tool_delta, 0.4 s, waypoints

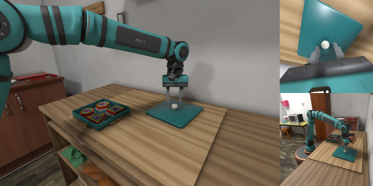R 152 263 606, 0 100 0, -99 0 15, 44. Base. Camera 340, -2 34 94, 100 5 0

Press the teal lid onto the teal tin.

R498494500500499501500 B500500500
